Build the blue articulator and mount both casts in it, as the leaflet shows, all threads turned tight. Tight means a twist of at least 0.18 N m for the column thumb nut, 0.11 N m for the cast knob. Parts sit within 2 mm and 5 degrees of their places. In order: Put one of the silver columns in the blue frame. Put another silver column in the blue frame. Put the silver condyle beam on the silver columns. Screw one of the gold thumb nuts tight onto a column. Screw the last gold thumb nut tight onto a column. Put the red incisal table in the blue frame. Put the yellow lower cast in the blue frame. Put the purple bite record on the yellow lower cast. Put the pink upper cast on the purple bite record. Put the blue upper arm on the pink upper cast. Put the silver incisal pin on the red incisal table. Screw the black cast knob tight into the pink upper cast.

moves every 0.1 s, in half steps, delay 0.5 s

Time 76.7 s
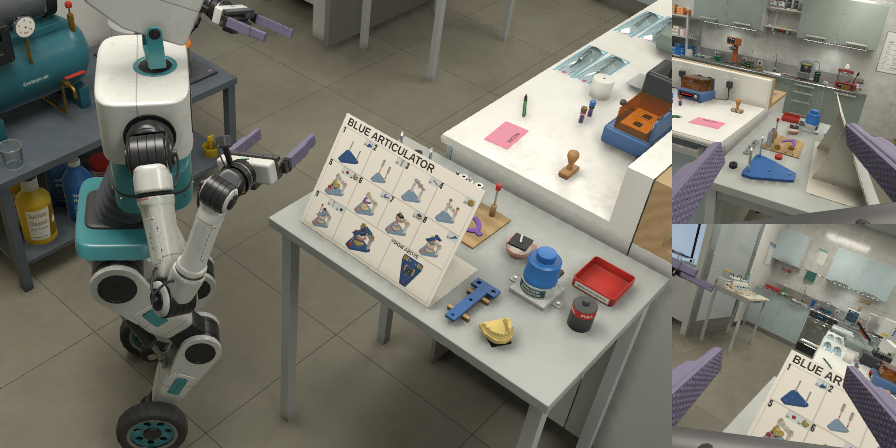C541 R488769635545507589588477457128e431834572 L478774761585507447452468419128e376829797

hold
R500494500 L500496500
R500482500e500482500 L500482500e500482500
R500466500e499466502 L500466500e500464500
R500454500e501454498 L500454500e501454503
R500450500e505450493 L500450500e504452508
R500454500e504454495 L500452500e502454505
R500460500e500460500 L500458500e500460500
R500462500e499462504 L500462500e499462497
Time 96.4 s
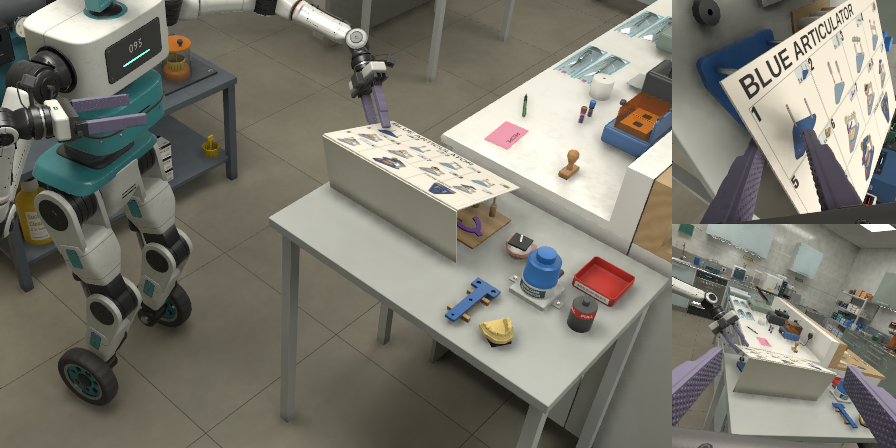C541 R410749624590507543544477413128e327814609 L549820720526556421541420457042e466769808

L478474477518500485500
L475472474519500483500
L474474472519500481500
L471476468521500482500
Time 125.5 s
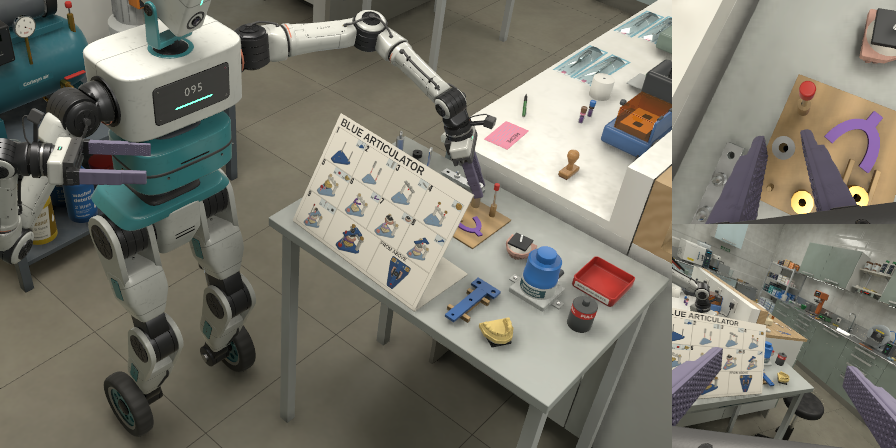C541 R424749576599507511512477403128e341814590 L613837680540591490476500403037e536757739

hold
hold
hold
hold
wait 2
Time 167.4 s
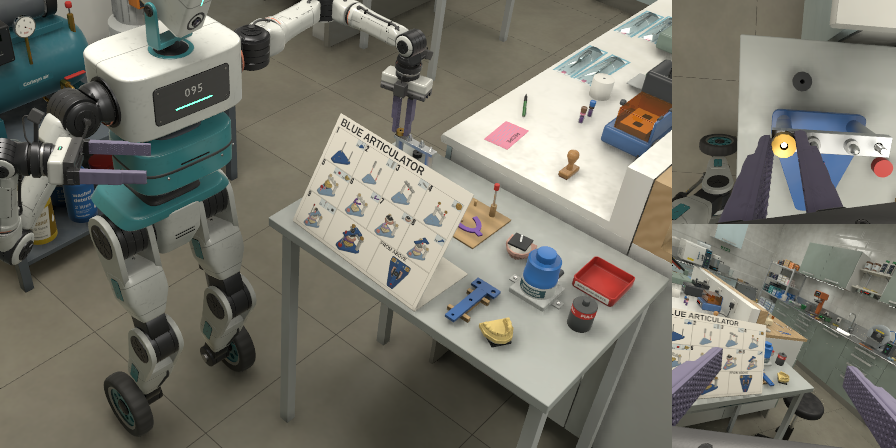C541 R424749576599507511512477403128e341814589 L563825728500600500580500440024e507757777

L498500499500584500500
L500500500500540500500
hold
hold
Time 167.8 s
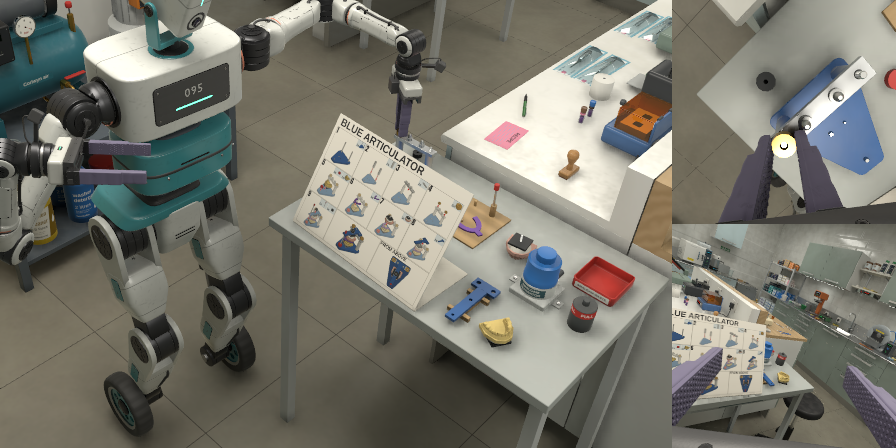C541 R424749576599507511512477403128e341814589 L563825727501600501511501401024e507757777

L500500500500500500500
hold
L500500500500500500510
L500500500500500500506
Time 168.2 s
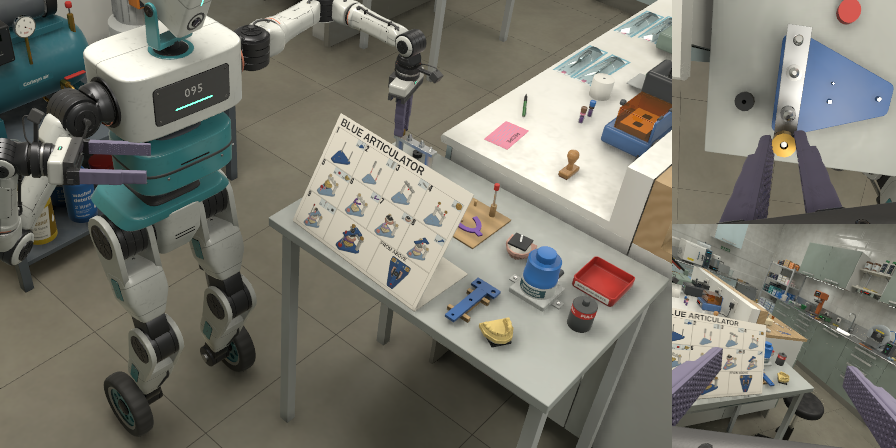C541 R424749576599507511512477403128e341814589 L563825727500600500454500411023e507758777

hold
hold
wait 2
L500494500
L500482500
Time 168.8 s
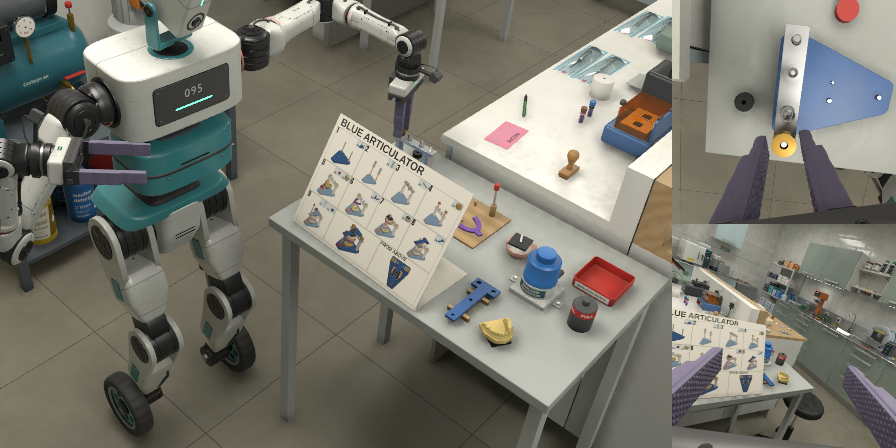C541 R424749576599507511512477403128e341814589 L563825727500600501453501412033e507758777

L500478500500476500500
L500488500500434500500
L500498500500406500500
Re502500501 L500500500500398500500e500504500
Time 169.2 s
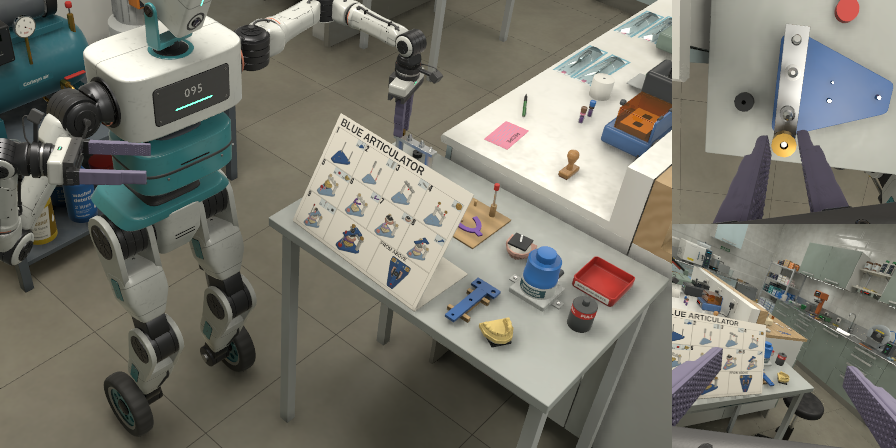C541 R424749576599507511512477403128e341814589 L563825728500600501453501412029e507758777

L500500500500396500500
L500500500500396500500
L500502500500396500500
L500500500500396500500e499502502
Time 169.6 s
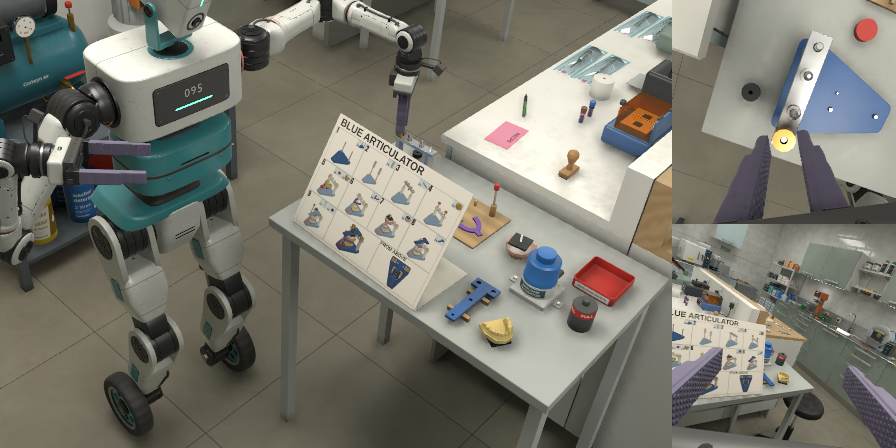C541 R424749576599507511512477403128e341814589 L563822727500600500484500401029e507757777

L500500500501396498500
L500500500501396498500
L500500500500396500500
L500500500498396499500e502504501
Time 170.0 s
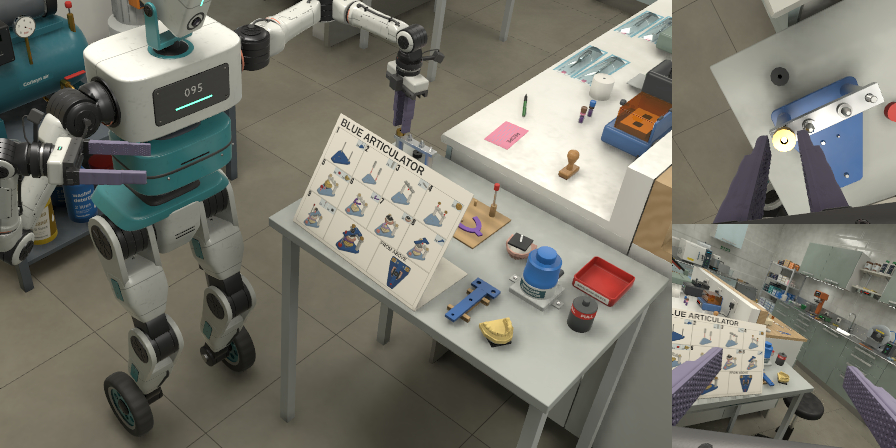C541 R424749576599507511512477403128e341814589 L563822727500600500550500413029e507757777

L500500500500396500500
L500500500500396500500
L500500500500396500500
Re502500501 L500500500498396499500e500504500
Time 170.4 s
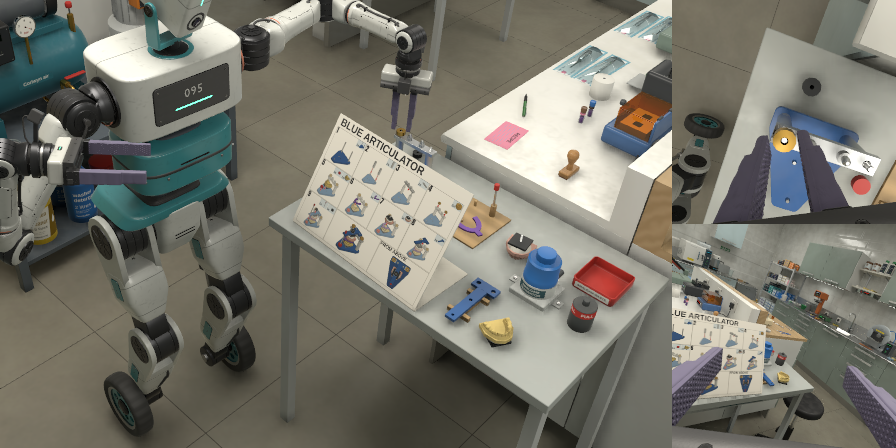C541 R424749576599507511512477403128e341814589 L563822727500600501599500484029e507757777

Re496498505 L500500500498396499500
L500500500500396500500
L500500500500396500500
L501500498500396500500e502502501
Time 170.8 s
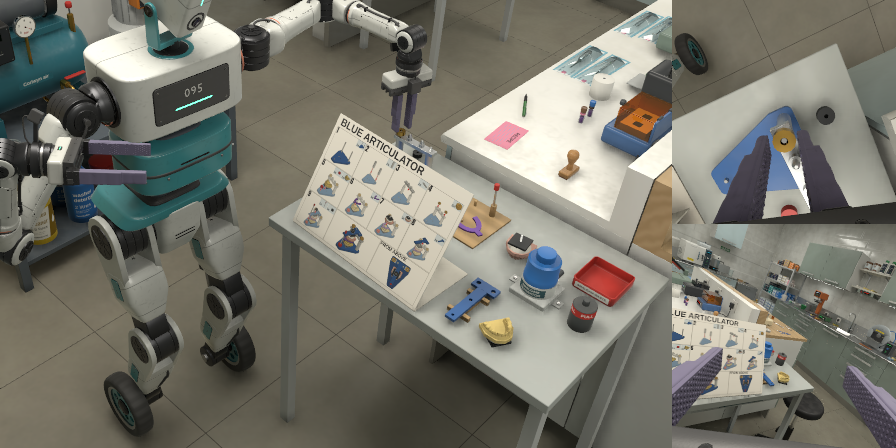C541 R424749576599507511512477403128e341814589 L563822727500600501586499550029e507757777

L500500500500396500500
L500500500500396500500
L500500500498396499500e501502503
L500500500498396499500
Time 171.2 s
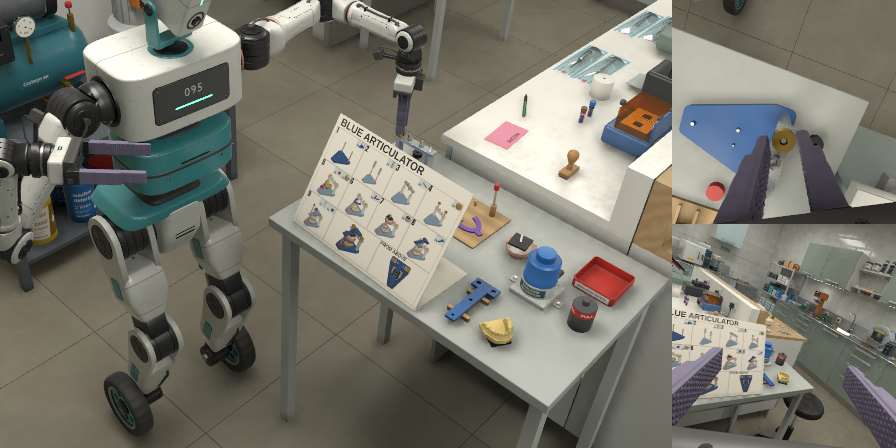C541 R424749576599507511512477403128e341814590 L563822728500600501525499597029e507757777

L500500500500396500500
L500500500500396500500
L500500500500396500500e502502501
L500500500501396498500
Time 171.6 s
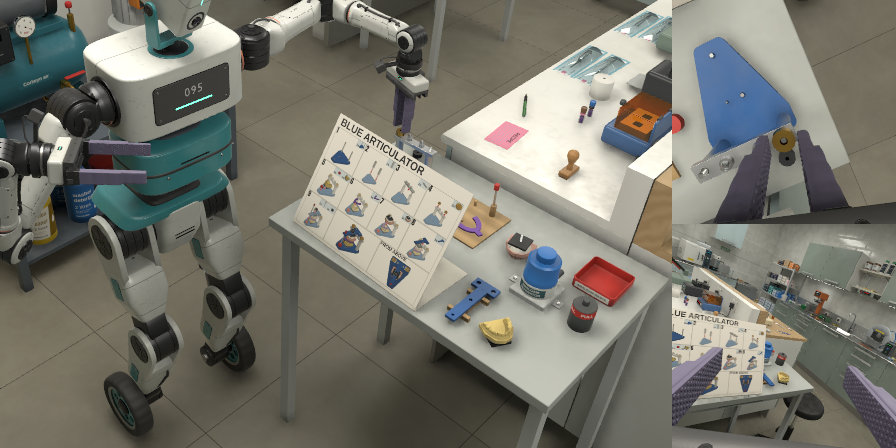C541 R424749576599507511512477403128e341814590 L563822727500600501441499581029e507757777

L500506500501418498500
L498518499500460500500
L500522500
hold
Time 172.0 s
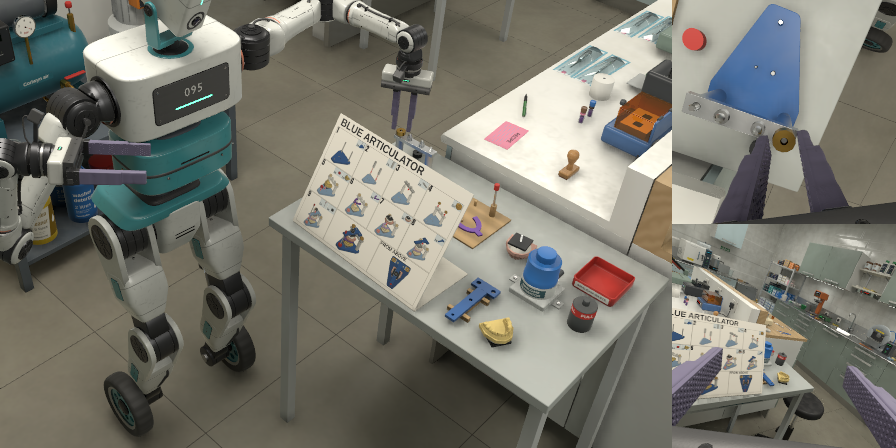C541 R424749576599507511512477403128e341814590 L563822727500600501403500525029e507757777

hold
hold
L500500500500500500471
L500500500
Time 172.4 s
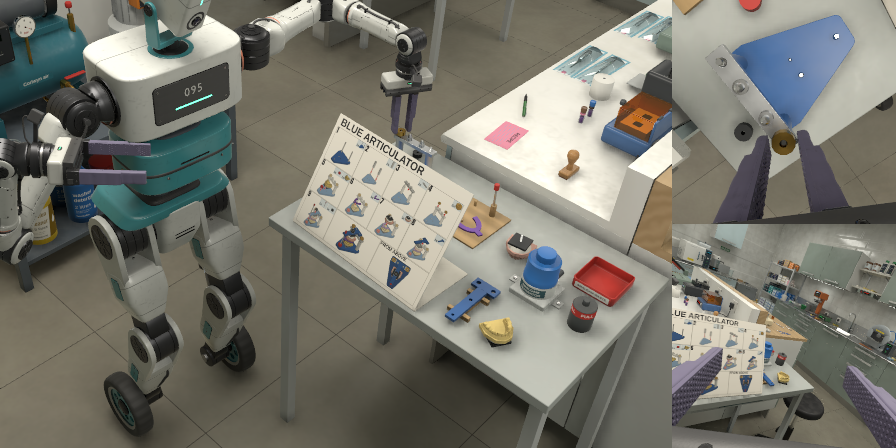C541 R424749576599507511512477403128e341814590 L563824727500600501405500468029e507757777

hold
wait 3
L500500500500524500500
L500500500500566500500e499506504
L500500500500594500500
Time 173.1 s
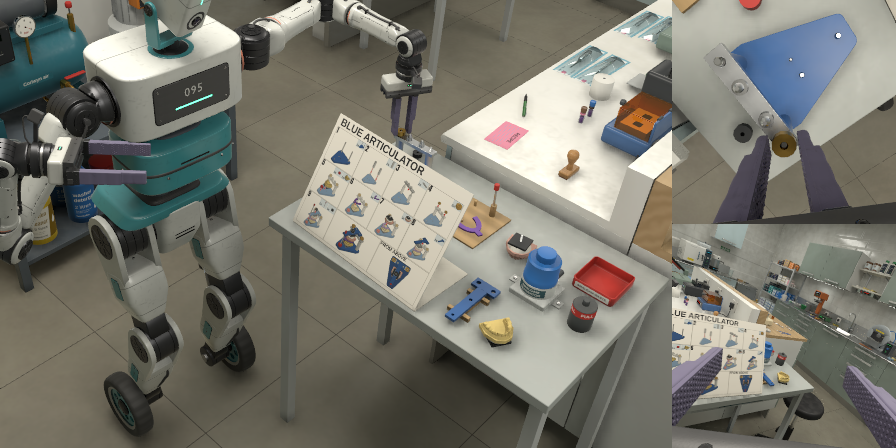C541 R424749576599507511512477403128e341814590 L563825727500600501405500469029e507757777

L500500500500602500500
L500500500500602500500
L500500500500602500500e502502501
L500500500500604500500
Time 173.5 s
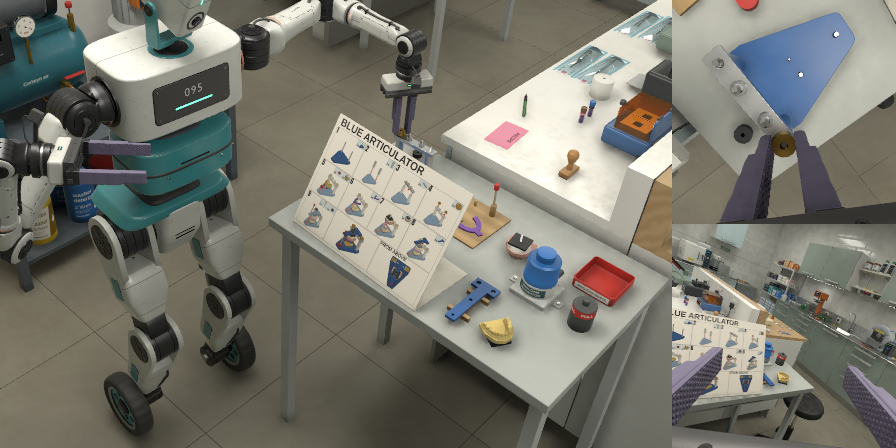C541 R424749576599507511512477403128e341814590 L563825727500600501403500475023e507757777

L500500500500604500500
L500500500502602501500
L500500500502602501500e503504499
L500500500502604501500
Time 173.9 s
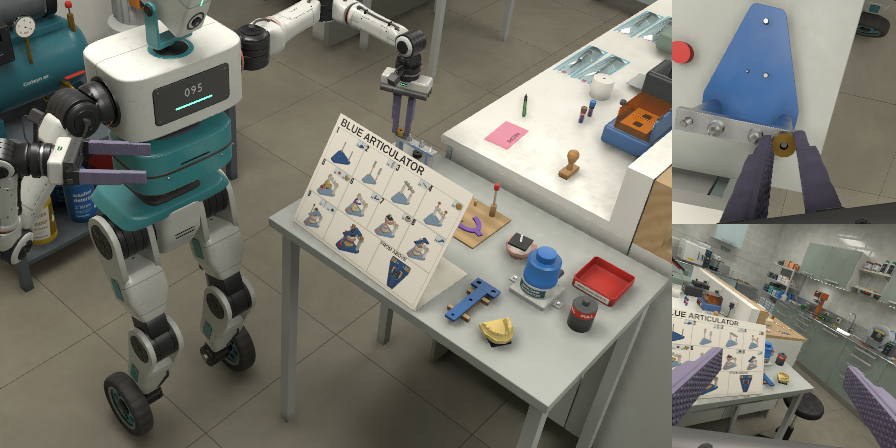C541 R424749576599507511512477403128e340814590 L563825727500600501412500547023e507757777

L500500500502604501500
L500500500502602501500
Re502500501 L500500500502602501500e503504499
L500500500502604501500
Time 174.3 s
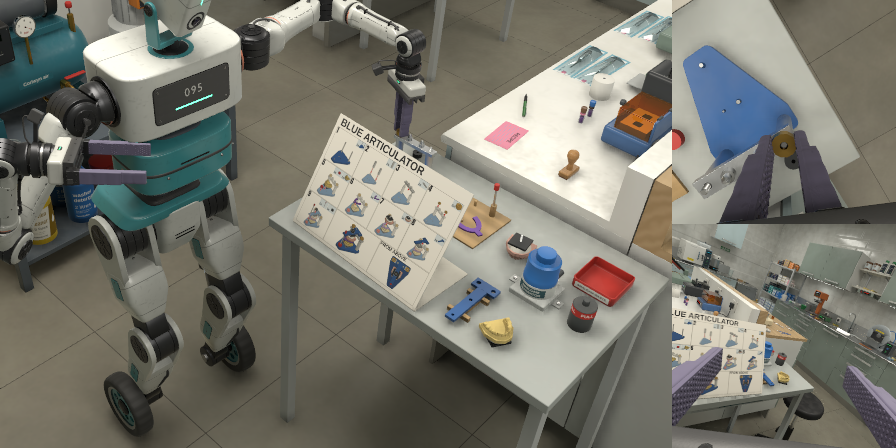C541 R424749576599507511512477403128e341814590 L563825727501600500470500595023e507757778

L500500500502604501500
L500500500502604501500
L500500500500604500500
Re502500501 L500500500500602500500e500506500
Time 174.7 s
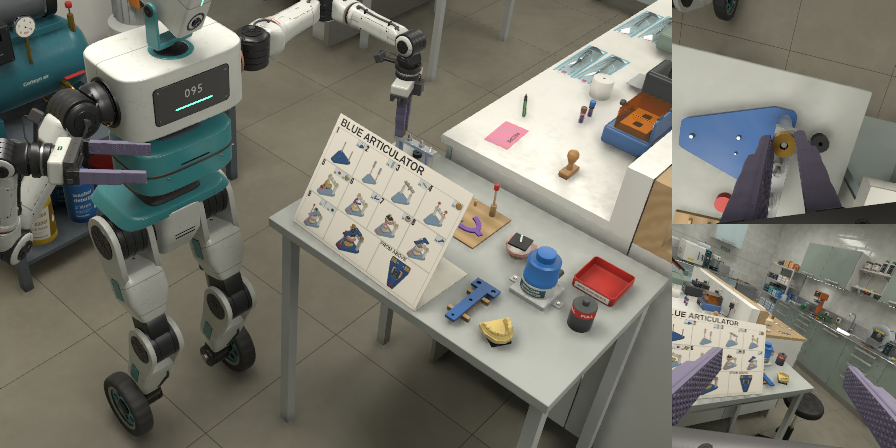C541 R424749576599507511512477403128e340814589 L563825727500600500537500593023e507757778

L500500500500602500500
L500500500500604500500
L500500500502604501500
L500500500502604501500
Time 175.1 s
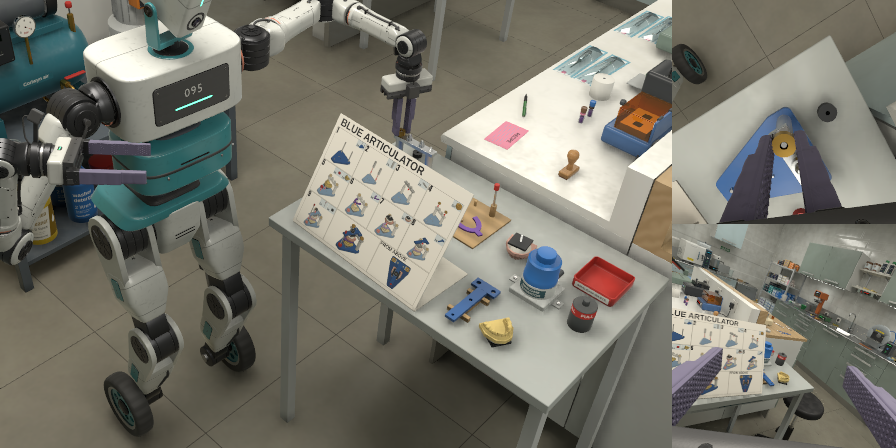C541 R424749576599507511512477403128e341814589 L563825727500600500595500531023e507757777

L500500500502604501500e502504501
L500500500500580500500
L498500499500540500500
hold
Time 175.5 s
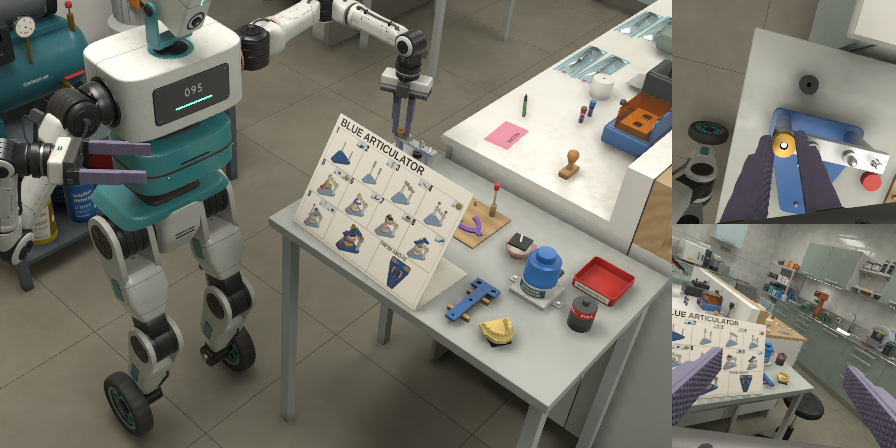C541 R424749576599507511512477403128e341814590 L563825727500600500593500464023e507757777

hold
L498500499500502500510
L498500499500502500505
hold
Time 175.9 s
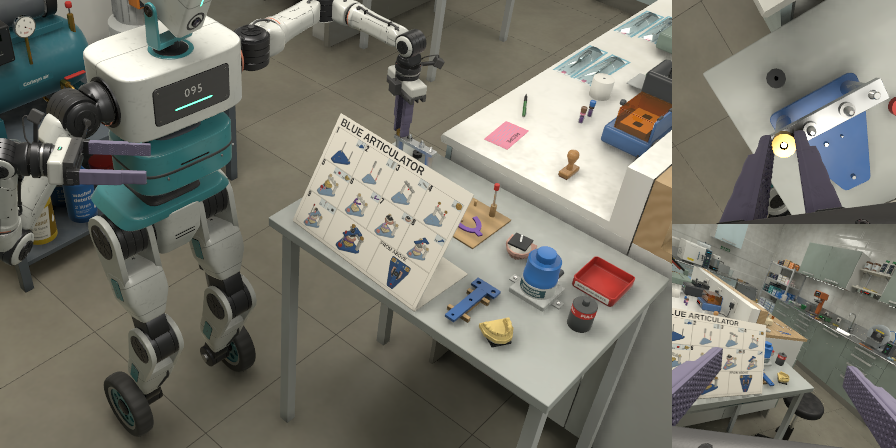C541 R424749576599507511512477403128e341814589 L563825727500600500539500408023e507758777

hold
hold
hold
hold
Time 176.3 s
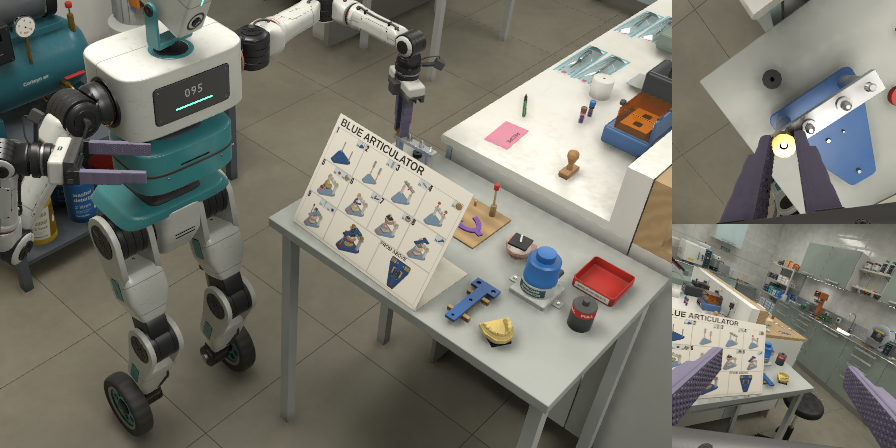C541 R424749576599507511512477403128e341814589 L563825727501600500535500406023e507758778

hold
L502500501500524500500
L502500501500546500500
L500500500500534500500
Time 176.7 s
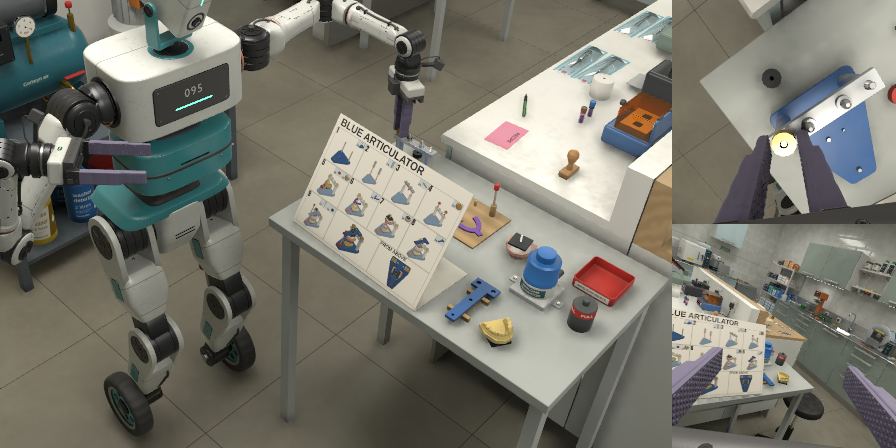C541 R424749576599507511512477403128e341814589 L563825727501600500534500406028e507758778

hold
hold
L501478496500494500500
L503460491500484500500
L510464478500462500500
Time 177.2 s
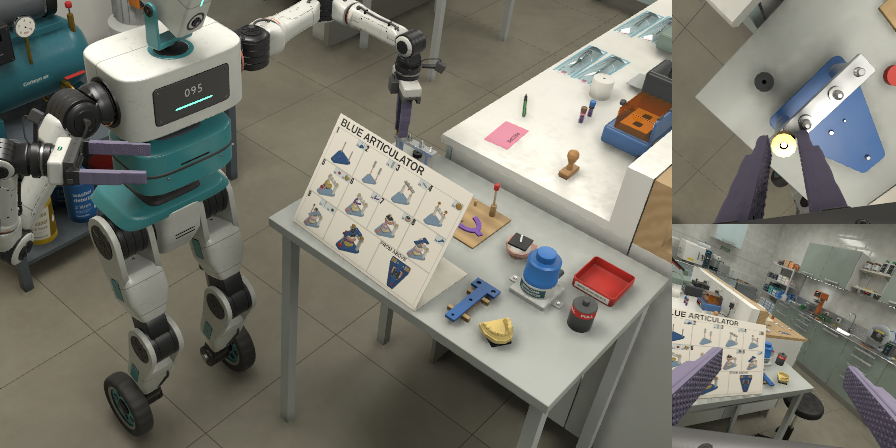C541 R424749576599507511512477403128e341814589 L563825727501600500515500401028e507757778

L516478467500442500500
L520490461499430502500
L519498460499426502500
L519504458500424500500
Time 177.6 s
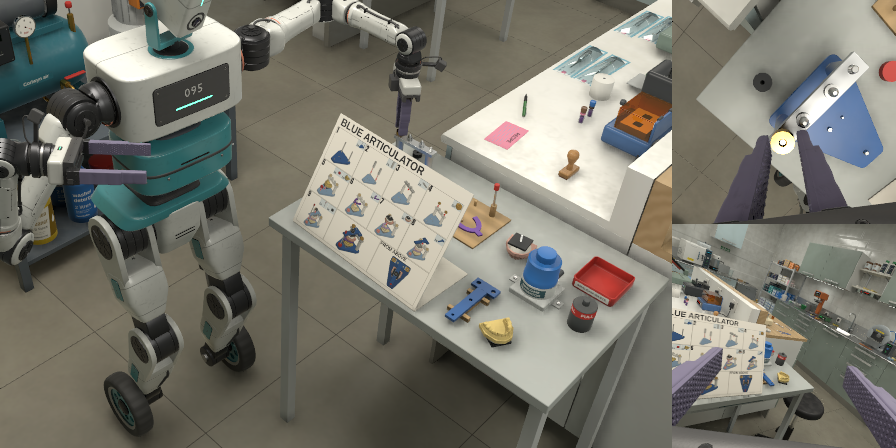C541 R424749576599507511512477403128e341814589 L563822727501600500516500401028e507757777

L519506458501424498500
L521508459500424500500
L521510459500424500500
L519512458500424500500
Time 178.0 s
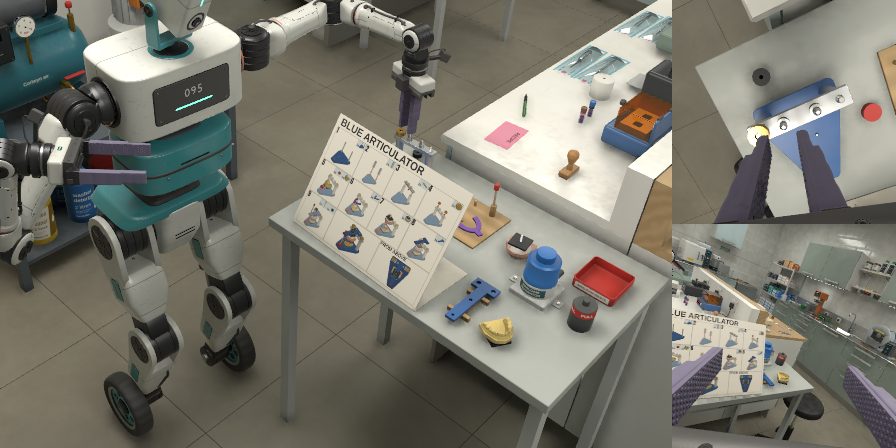C541 R424749576599507511512477403128e341814589 L566818721500600500551500414028e513757773

L519512458500426500500
L519510458501426498500e524498468
L519510458501424498500e526496469
L519512460498424499500e522498468
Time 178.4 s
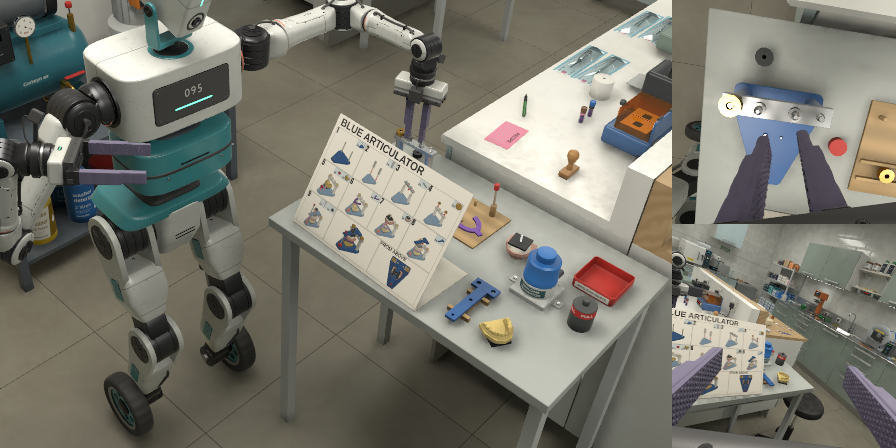C541 R424749576599507511512477403128e341814589 L571819710500600500593500462028e520757766

Re499500502 L520512461498424499500e523502466
L519512458500424500500e524502464
L520510456500424500500e524504462
L519510458500426500500e520502462
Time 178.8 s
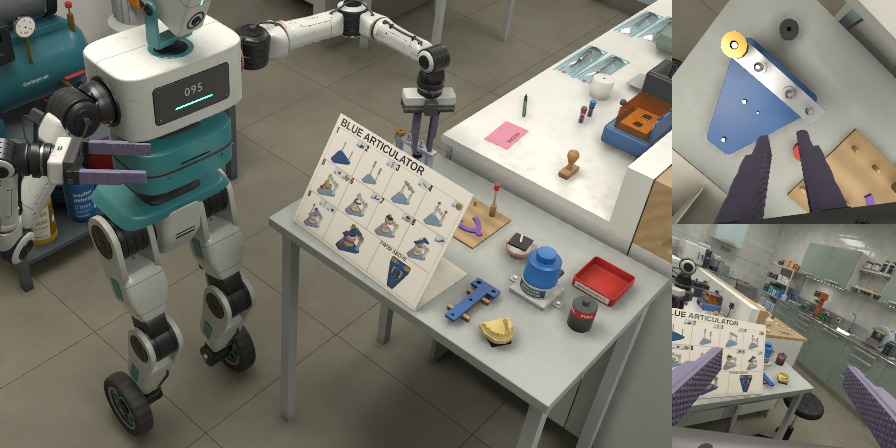C541 R424748576599507511512477403128e341814590 L575822701500600501598500518028e526758759

L520510461501426498500
L519510458499424497500
L519512458498424499500
L519512458500424500500
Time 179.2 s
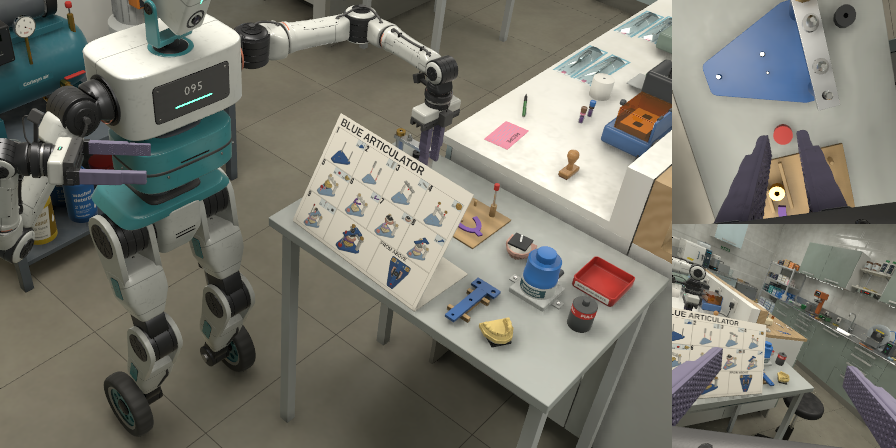C541 R424749576599507511512477403128e341814591 L579824693500600500577500564028e531758751

L519514458500424500500
L519516458498426499500e514502456
L520520461498426499500e512500455
L520524462501430498500
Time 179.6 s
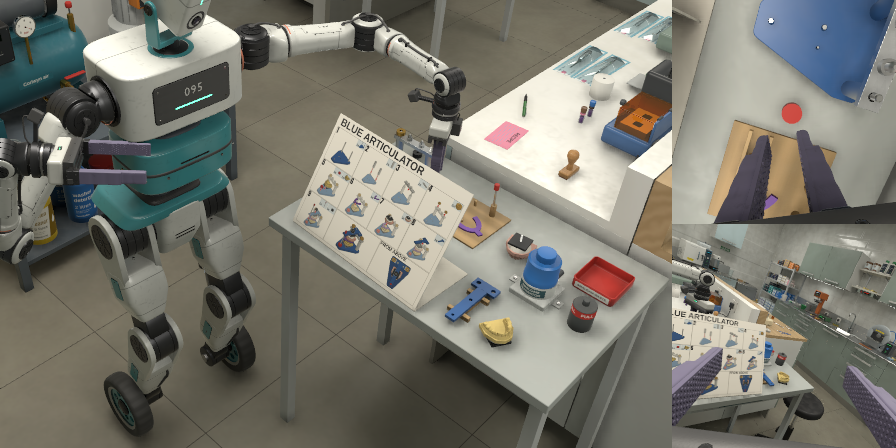C541 R424749576599507511512477403128e341814590 L583827684500600500531500595028e535759742

L517530466501438498500
L511532474500454500500
L508532484498470499500
L503522492
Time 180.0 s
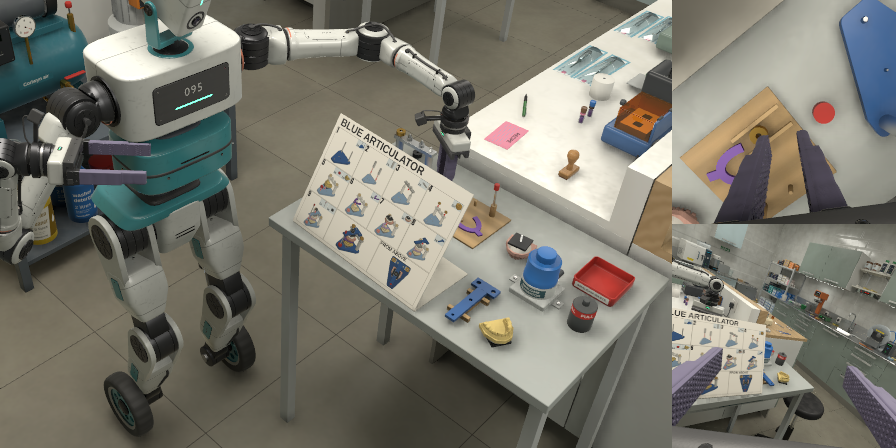C541 R424749576599507511512477403128e341814590 L588830674499600500467500595028e538760732

hold
L500500500500500500500
hold
hold
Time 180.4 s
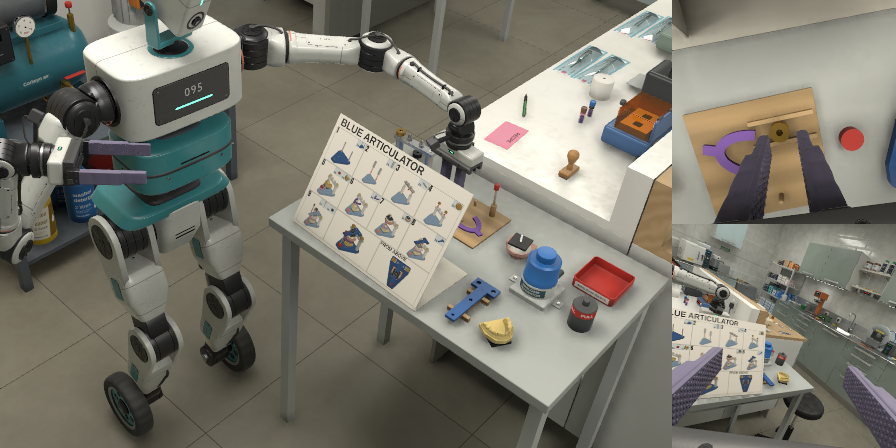C541 R424749576599507511512477403128e341814590 L591837667499600500432499573028e540762722

L500500500500500500509
hold
hold
hold
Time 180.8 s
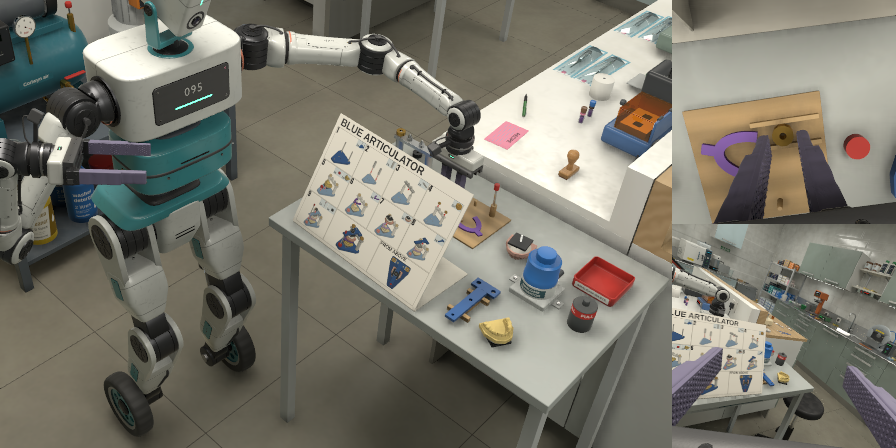C541 R424749576599507511512477403128e341814590 L591839666500600500429500571028e540763721

L500502500
L500516500
L502532501
L503536499501500498500
L503532499
L500518500
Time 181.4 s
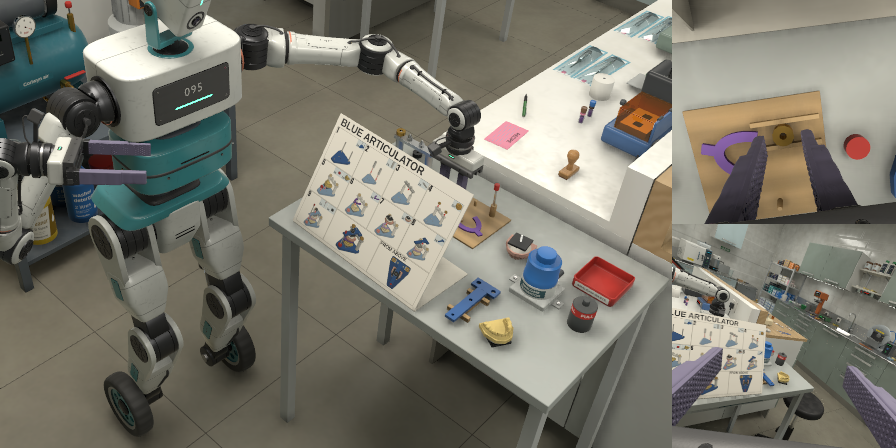C541 R424749576599507511512477403128e341814590 L591839666500600500429500571037e540763721

hold
L500500500
hold
L500500500500500500463
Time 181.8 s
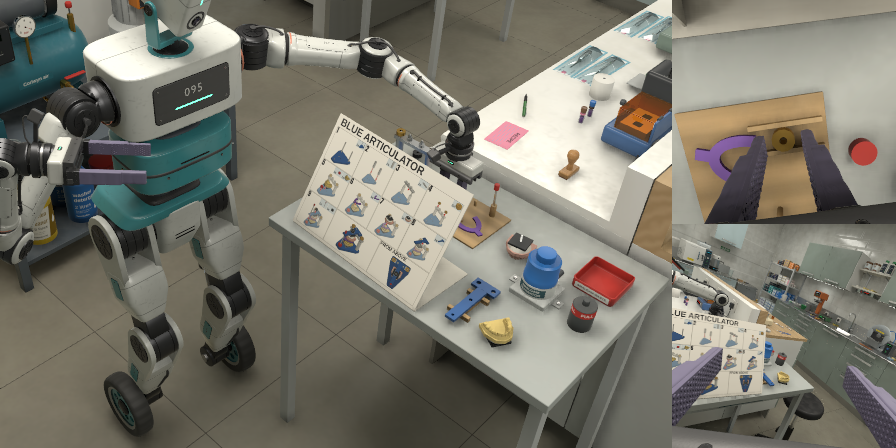C541 R424749576599507511512477403128e341814590 L592844666500600500429500571037e540766720

hold
hold
hold
hold
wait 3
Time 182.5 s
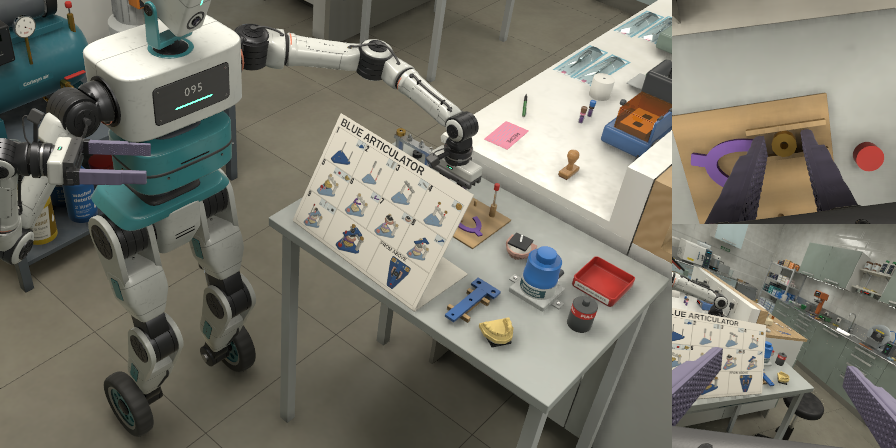C541 R424749576599507511512477403128e341814590 L592846666501600500429500571037e540767720

L499480502
L497458508500494500500
L495444526500480500500
L490440547500466500500
L485440565499452502500
L482444574499444502500e485474571
